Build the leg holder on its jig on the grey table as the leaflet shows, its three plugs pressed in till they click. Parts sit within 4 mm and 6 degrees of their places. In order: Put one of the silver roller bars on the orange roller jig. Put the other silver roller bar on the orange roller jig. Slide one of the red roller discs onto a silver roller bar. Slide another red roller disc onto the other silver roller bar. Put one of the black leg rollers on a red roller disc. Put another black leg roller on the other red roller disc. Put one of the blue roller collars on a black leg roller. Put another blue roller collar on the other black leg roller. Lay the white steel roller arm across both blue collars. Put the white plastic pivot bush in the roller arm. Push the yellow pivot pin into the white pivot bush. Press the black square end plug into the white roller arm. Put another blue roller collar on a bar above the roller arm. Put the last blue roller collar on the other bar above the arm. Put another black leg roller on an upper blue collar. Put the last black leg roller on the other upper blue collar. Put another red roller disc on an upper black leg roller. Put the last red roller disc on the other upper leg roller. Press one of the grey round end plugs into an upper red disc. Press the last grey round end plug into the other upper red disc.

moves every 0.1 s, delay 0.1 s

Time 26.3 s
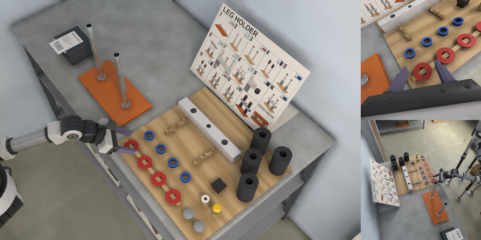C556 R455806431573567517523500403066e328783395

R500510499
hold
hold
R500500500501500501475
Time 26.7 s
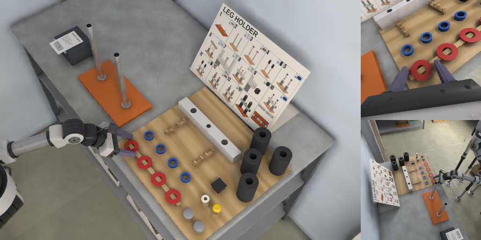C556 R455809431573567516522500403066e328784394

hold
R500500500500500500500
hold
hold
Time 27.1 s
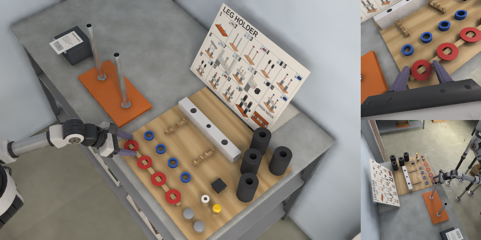C556 R455809431572567517522500403051e328784395

hold
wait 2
R499489501
R498477504
R493467512
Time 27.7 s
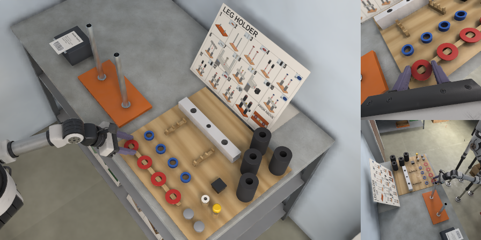C556 R455806431572567517523500403051e327782396

R488462521
R484460529
R483461532
R482462534
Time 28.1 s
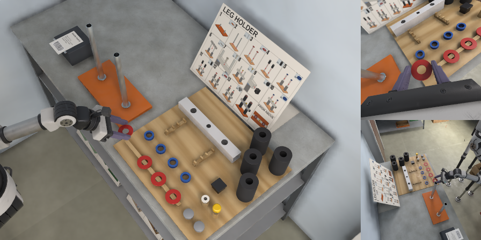C556 R450791441572567517523500403051e324771402

R482462535
R482462536
R483463536
R484463536
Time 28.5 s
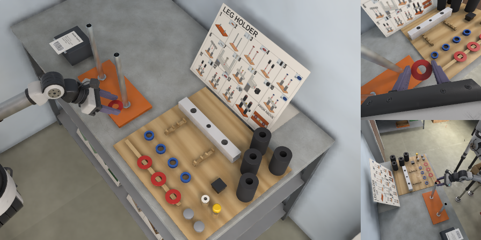C556 R442774455572567517522500403051e323760407

R484463536
R484463537
R484463537
R485463538
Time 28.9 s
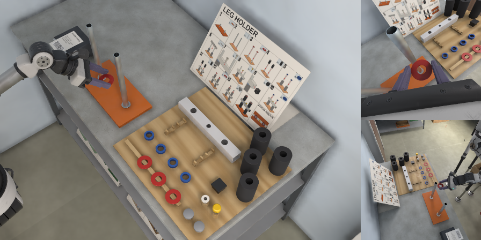C556 R435758471572567517522500403051e325751412

R485464538
R486467539
R485469541
R484472544
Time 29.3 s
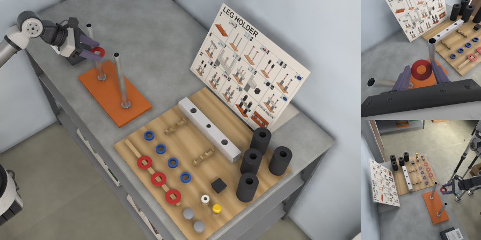C556 R428744487572567516522500402051e331740419

R484477545
R486487541
R488497534
R492508523
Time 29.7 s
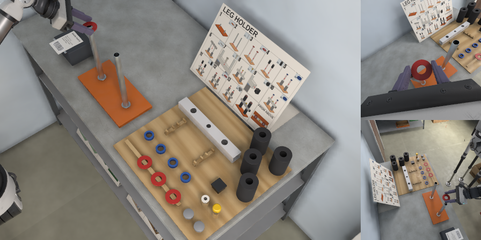C556 R422736505572567516522500402051e340733425

R496513512
R498510505
R499504501
R500501500
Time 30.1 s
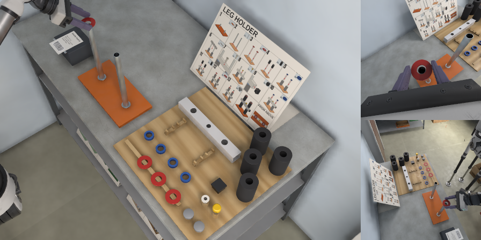C556 R420739510572567517523500403051e341735425

hold
hold
R501500500
R502500500
R502502500
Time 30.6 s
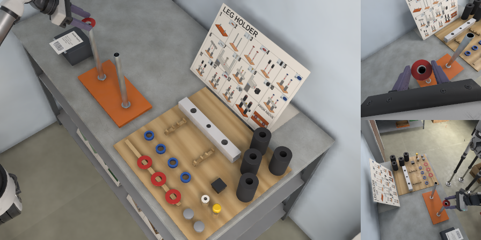C556 R420740510572567517523500403051e341735425

R500504500
R500506500
R500506500
R500506500
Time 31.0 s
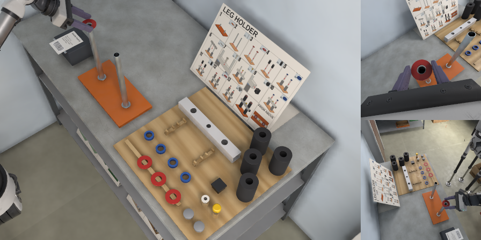C556 R421742510572567517523500403051e341736425

R500505500
R500503500
hold
hold
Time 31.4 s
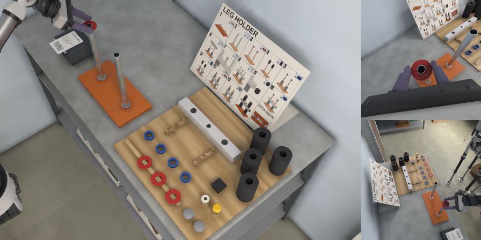C556 R421743510572567517523500403051e341737425

R500512500
R500525500
R500537500
R500542501
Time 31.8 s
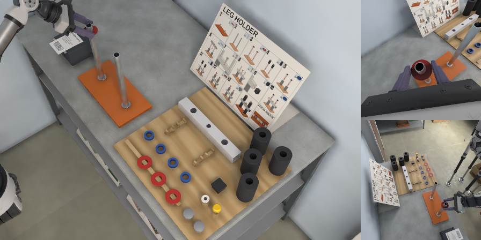C556 R421752510572567517523500403051e340742424

R500546500
R500546500
R500546500
R500546500
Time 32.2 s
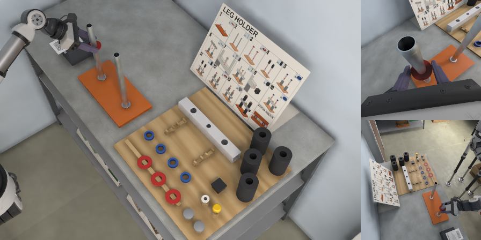C556 R421772510572567517522500403051e339753422

R500546501
R500546500
R500546500
R499545500
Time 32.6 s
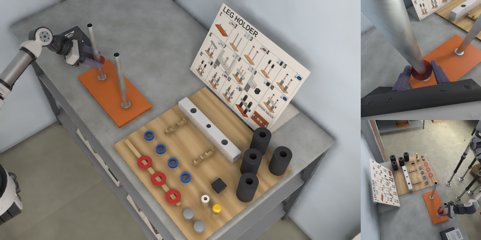C556 R421792510572567517522500403051e340763419

R500541501
R500537500
R500527500
R500516501501499499500
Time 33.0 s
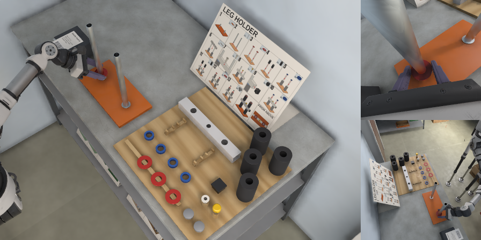C556 R421807510572567517522500403051e343770417

R500507500
hold
hold
R500500500500500500513
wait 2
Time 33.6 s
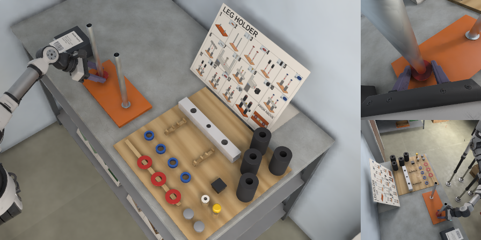C556 R421809510573566518523500403051e343771417

hold
hold
hold
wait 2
R490492498
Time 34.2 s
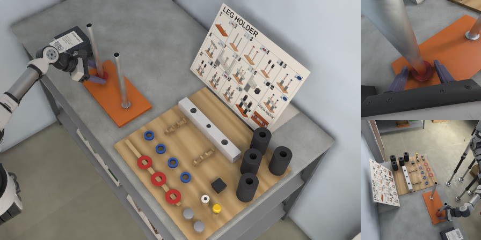C556 R421809510573566518523500403064e343771417

R481485494500501500500
R478483488
R484485480500502500500
R494487468499503501500
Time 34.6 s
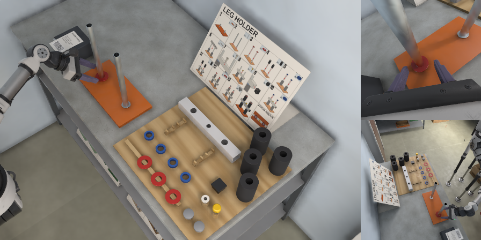C556 R413802505573566517522501402064e335770412

R504488456499503501500
R514490450500503500500e482513476
R521492449500504500503e487514478
R526493449499504500500
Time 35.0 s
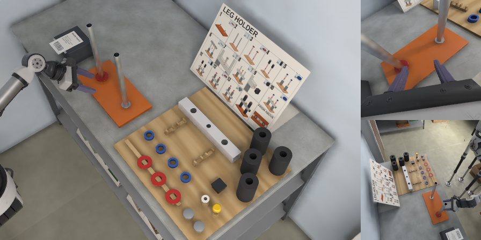C556 R418798485573567514517501402064e327774403

R529494450499504500500
R531495451499504499500
R533496452499504500500
R533496453500505500500
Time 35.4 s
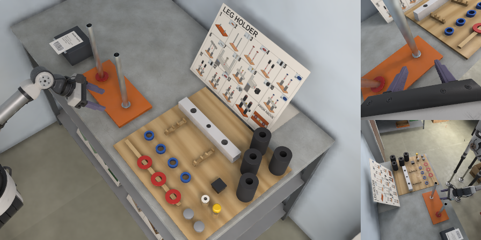C556 R431795465574567509513500401067e325778398

R534496454500505500500
R534497454499504500500
R535498454499504500500e509508504
R534499455500504500500e512509505
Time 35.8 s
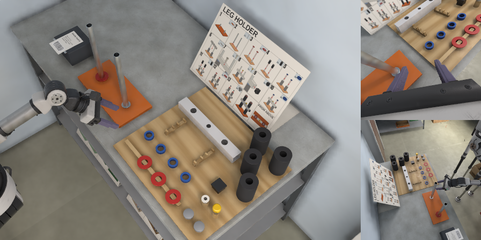C556 R445794445574567505506500400067e327780399

R534500454500504500500
R534501454500504500500
R533504454499505500500
R529508458499505500500
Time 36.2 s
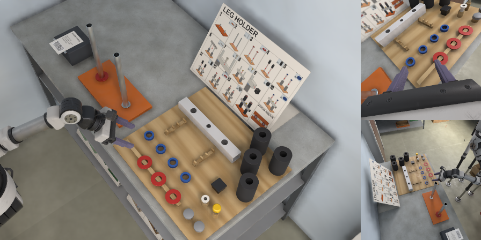C556 R460795425574568500500500400067e334782402

R523512464500504499500e516514501
R515516475e510515495
R507518487500501500500e504511493
R502512495
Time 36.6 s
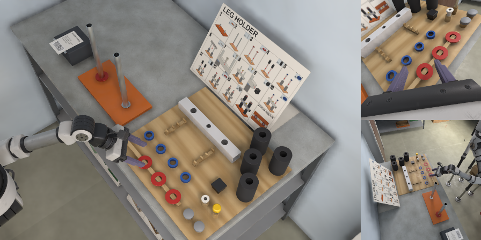C556 R467801414574567497497500400067e338788401

R500504499500501500500
hold
hold
R501507501
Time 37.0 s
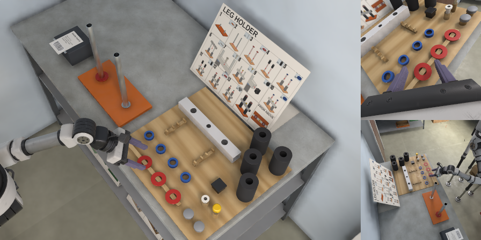C556 R467802414574567497496500400067e338788401

R502515501500499500500
R502518501
R501516500
R500510500
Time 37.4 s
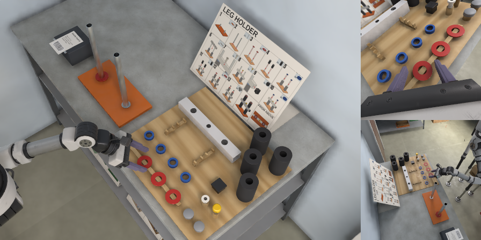C556 R468808414574567497496500400067e338790399

hold
hold
R500500500500500500474
hold
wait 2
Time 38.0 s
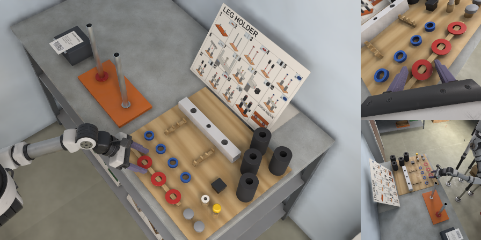C556 R468809415574567498497500400063e338790398

hold
hold
hold
hold
R500487501
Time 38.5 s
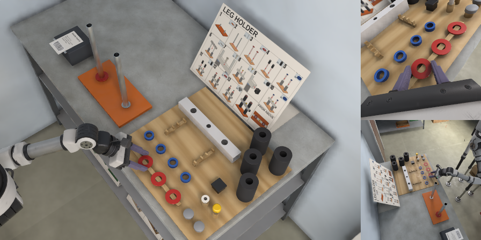C556 R468809415574567498497500400049e338790398

R499473505
R496461514
R493455523e502479520
R492452530
